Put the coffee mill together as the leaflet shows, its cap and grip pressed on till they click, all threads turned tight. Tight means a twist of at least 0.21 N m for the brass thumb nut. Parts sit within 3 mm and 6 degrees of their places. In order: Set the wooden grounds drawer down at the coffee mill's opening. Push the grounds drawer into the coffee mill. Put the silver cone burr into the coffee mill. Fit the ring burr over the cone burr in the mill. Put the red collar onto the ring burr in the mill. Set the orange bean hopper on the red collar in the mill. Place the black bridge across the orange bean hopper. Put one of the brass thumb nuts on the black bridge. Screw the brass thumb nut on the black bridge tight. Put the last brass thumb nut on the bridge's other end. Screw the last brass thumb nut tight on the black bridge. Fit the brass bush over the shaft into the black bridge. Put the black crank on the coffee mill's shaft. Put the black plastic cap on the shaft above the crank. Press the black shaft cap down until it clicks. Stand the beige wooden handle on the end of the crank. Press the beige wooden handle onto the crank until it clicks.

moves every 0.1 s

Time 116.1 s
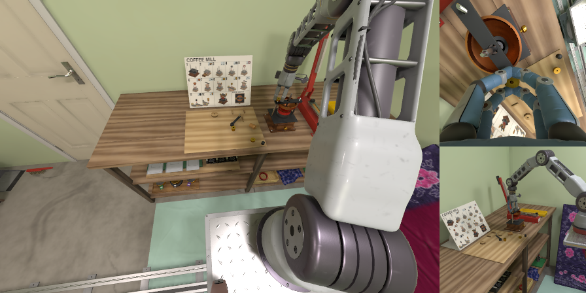C554 R579618416500600500458500409000t519496645i518502644m482502645r482496645e563505338 E494554

R500504500t499508496i500488494m500486493r500515492
R500500500t499510495i500485492m500483491r500518490
Ri500484491
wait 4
R500500500500524499500t499508496i500486493m500485492r500516492
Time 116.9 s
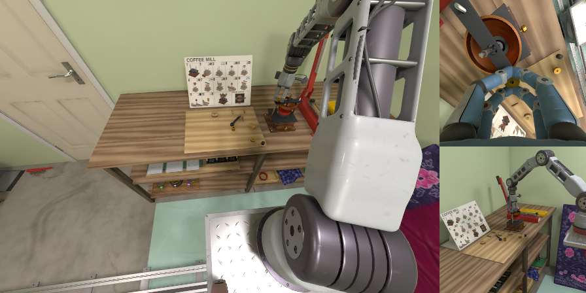C554 R579618416500600500458500409000t519496645i518502644m482502645r482496645e563505338 E494554

R500501500500549499500i500487494m500486493r500515493
R500501500500561499500
R500501500500562499500t499510495i500485492m500483491r500517491
R500501500500563499500t499512494i500483490m500481490r500519489
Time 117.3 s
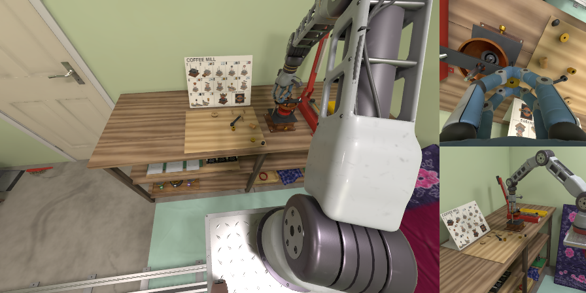C554 R579618416500600500407500464000t519496645i518502645m482502645r482497645e563505338 E494554

R501501500500563500500t499513493i500480488m500479488r500522487
R501501499500563500500
R501501499500563500500
R500501499500563499500
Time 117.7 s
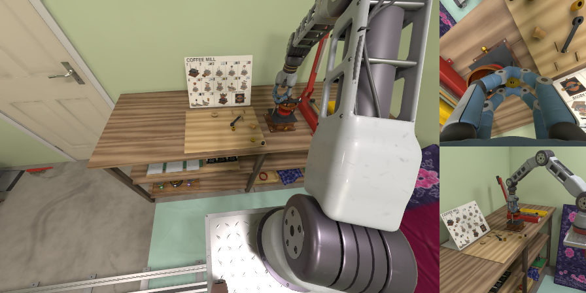C554 R579619417500600500414500550000t520496645i518502645m482503645r482497645e563505338 E494554

R500501499500563499500
R500501499500563500500m500478487
R500501498500563500500
R500501498500563500500
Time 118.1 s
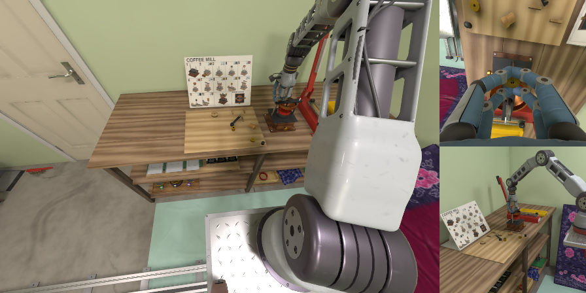C554 R579619417500600500485500599000t520496645i518502645m482503646r482498645e563505338 E494554

R499501499500562500500
R499501499500562500500
R499501499500563500500
R499501499500563499500
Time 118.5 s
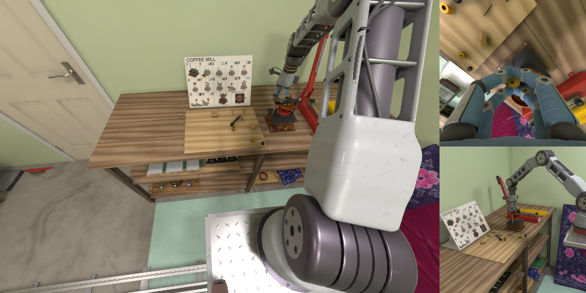C554 R579619417500600500567500574000t520496645i518502645m482503646r482498645e563505338 E494554

R499501499500563499500
R499501499500563500500
R499501499500563500500
R499501499500563500500
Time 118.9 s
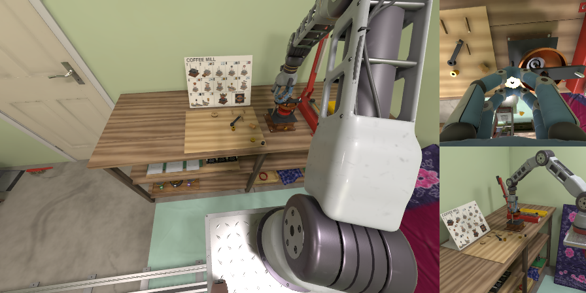C554 R579619416500600500600500494000t520496645i518502645m482503646r482498645e563505338 E494554

R499501499500563499500
R499501500500563499500
R499501500500562500500i500481489m500478487r500520488
R499501500500562500500t499508496i500488493m500486492r500513493
